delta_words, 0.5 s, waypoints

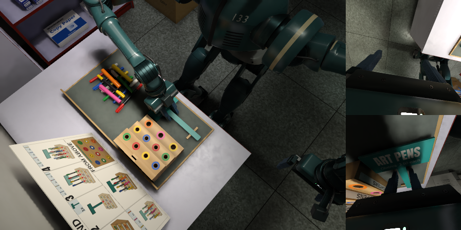R -19 793 297, 36 87 -34, 70 -1 72, 30. L 329 636 44, 0 100 0, -72 0 69, 110. Base. Camera 824, -2 94 35, 100 2 0

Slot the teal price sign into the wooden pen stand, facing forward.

R down 1 tipaway 0 close 30 L right 0 B500500500
